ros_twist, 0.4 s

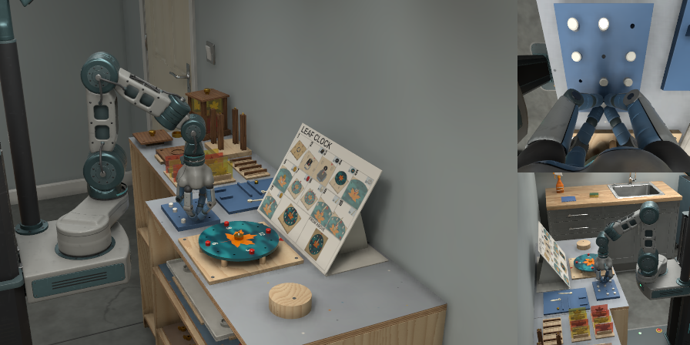R 391 61 25, 0 0 -100, 72 -69 0, 9, tips 0 -14 157, 14 0 157, 0 14 157, -14 0 158. Base. Camera -140 -1639 871, 37 85 -38, 92 -39 0

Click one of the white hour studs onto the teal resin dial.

twist: {linear: {x: 0.030, y: -0.058, z: 0.095}, angular: {x: 0.00, y: 0.00, z: 0.00}}
gripper: {position: 0.000}
thumb: {thumb_x: 0.000, thumb_y: 0.000, thumb_z: 0.000}
index: {index_x: 0.000, index_y: 0.000, index_z: 0.000}
middle: {middle_x: 0.000, middle_y: 0.000, middle_z: 0.000}
ring: {ring_x: 0.000, ring_y: 0.000, ring_z: 0.000}
cmd_vel: {linear: {x: 0.000, y: 0.000}, angular: {z: 0.000}}
